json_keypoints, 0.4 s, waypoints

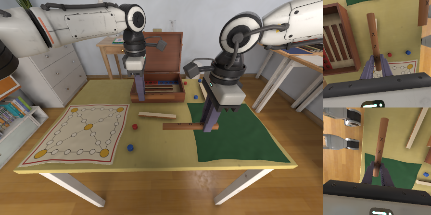R 411 -145 125, 0 0 -100, 100 2 0, 22. L 563 80 132, 0 0 -100, -100 -1 0, 22. Base. Head 0 42. Camera 154 -1 431, 74 0 -67, 0 -100 0
{"right": {"points": [411.0, -144.6, 245.0, 390.6, -144.9, 125.0, 432.3, -144.1, 125.1]}, "left": {"points": [562.3, 80.9, 252.3, 541.8, 80.3, 132.3, 583.4, 80.6, 132.4]}, "base": [0.0, 0.0, 0.000], "head": [-0.001, 0.731]}

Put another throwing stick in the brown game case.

{"right": {"points": [415.0, -160.6, 252.5, 405.4, -161.4, 132.5, 425.4, -161.0, 132.6]}, "left": {"points": [562.5, 80.6, 251.9, 552.1, 80.6, 131.9, 572.2, 80.6, 131.8]}, "base": [0.0, 0.0, -0.001], "head": [0.000, 0.724]}
